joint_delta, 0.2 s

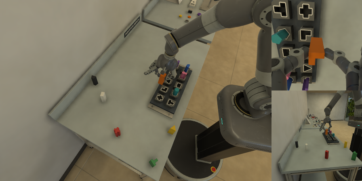R joints -5 26 -35 125 15 41 -42, 452 -188 178, 1 0 -100, 96 -29 1, 26, tips 0 -26 175, 30 103 174, 0 23 177, -30 95 176. Torso joints 881. Base. Camera 537 410 927, 7 -52 -85, -98 -19 3

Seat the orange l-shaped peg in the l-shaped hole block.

R486501497548539458487485t500514495i500505497m500480492r500499500 T501 B500500500
